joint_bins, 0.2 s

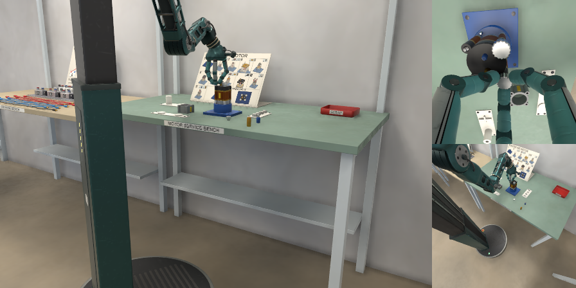R joints -46 25 86 -29 -84 -136, 453 307 1001, -1 0 -100, -100 5 0, 16, tips 0 -16 151, 14 8 151, -14 8 152. Torso joints 826. Base. Camera -300 -1185 1166, 43 86 -26, 89 -45 0

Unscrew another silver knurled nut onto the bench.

137 121 139 169 146 63 2 128 124 130 133 131 131 123 131 131 128 128 128 128
